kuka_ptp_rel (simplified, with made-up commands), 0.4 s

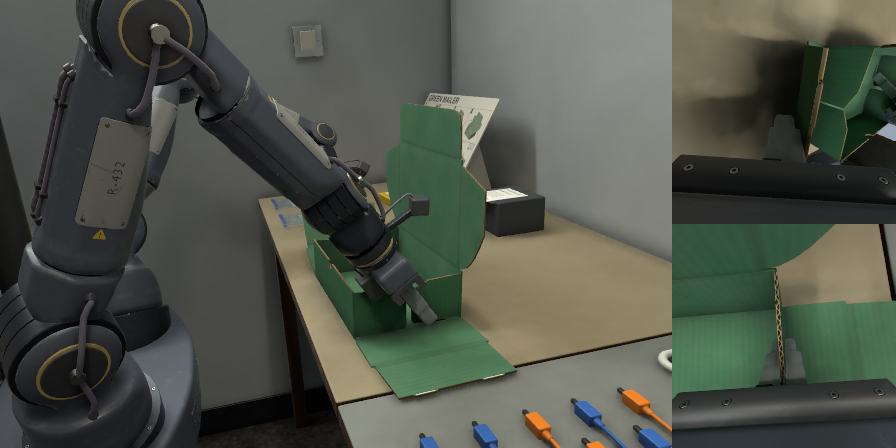R joints -21 27 -7 115 -70 24 73, 514 -132 819, 55 0 -84, -1 -100 0, 3. L joints 18 30 4 89 19 68 -23, 487 213 846, 0 -65 -76, -1 -76 65, 0. Torso joints 369. Base. Camera 233 -767 1173, 23 93 -29, 96 -26 -8

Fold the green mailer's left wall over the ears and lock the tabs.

R: GRIP(0.0)
L: PTP_REL {A1 3.28, A2 3.72, A3 0.55, A4 0.21, A5 2.52, A6 -1.24, A7 -5.00}
L: GRIP(0.2)
